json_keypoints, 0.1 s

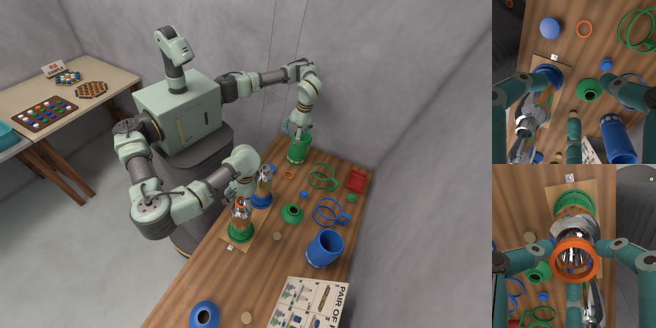R 416 -45 288, 1 -2 -100, -91 40 -1, 50, tips 0 -33 147, 29 16 147, -30 16 146. L 370 329 344, 0 -1 -100, 42 91 -1, 61, tips 0 39 147, 34 -19 147, -34 -19 147. Base. Camera 698 -355 1025, -42 47 -78, 71 70 4
{"right": {"points": [415.4, -43.3, 407.9, 448.3, -59.4, 288.3, 383.9, -31.0, 287.5], "thumb": [0.0, -32.7, 146.5], "index": [28.5, 16.5, 146.6], "middle": [-29.7, 16.4, 146.5]}, "left": {"points": [370.5, 329.7, 463.8, 387.1, 365.8, 343.4, 352.9, 292.0, 344.1], "thumb": [0.0, 38.5, 146.8], "index": [33.7, -19.3, 146.6], "middle": [-33.6, -19.2, 146.6]}, "base": [0.0, 0.0, 0.000]}

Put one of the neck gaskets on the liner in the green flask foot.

{"right": {"points": [413.6, -43.1, 403.2, 447.1, -59.2, 284.2, 385.4, -31.9, 282.3], "thumb": [0.0, -32.1, 146.0], "index": [26.9, 15.3, 146.7], "middle": [-28.4, 15.9, 145.9]}, "left": {"points": [370.3, 329.5, 463.9, 387.0, 365.7, 343.6, 352.7, 291.7, 344.2], "thumb": [0.0, 38.6, 146.8], "index": [33.8, -19.5, 146.5], "middle": [-33.6, -19.3, 146.5]}, "base": [-0.1, 0.0, 0.000]}
